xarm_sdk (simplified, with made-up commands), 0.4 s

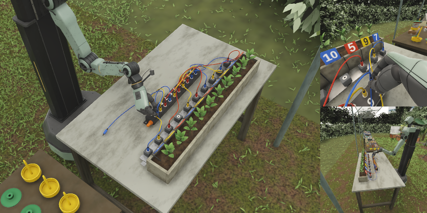R 745 -32 870, 49 31 -82, 44 -90 -7, 0, tips 20 42 149, 22 69 150, 8 53 78, -13 51 70. Base. Camera 1405 -924 2270, -37 52 -77, 81 58 0
arm.set_servo_cartesian([745.3, -32.1, 870.5, -174.8, -34.7, 23.2])
arm.set_gripper_position(0)
arm.move_thumb(19.7, 42.1, 148.6)
arm.move_index(21.7, 69.4, 149.9)
arm.move_middle(8.3, 53.1, 77.8)
arm.move_ring(-13.3, 51.2, 69.6)
base.move(0.0, 0.0, 0.0)

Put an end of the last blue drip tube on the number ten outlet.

arm.set_servo_cartesian([736.8, -35.7, 871.4, -174.7, -34.7, 23.1])
arm.move_thumb(20.3, 47.5, 147.1)
arm.move_index(22.6, 63.7, 148.2)
arm.move_middle(8.3, 53.1, 78.0)
arm.move_ring(-13.3, 51.2, 69.7)
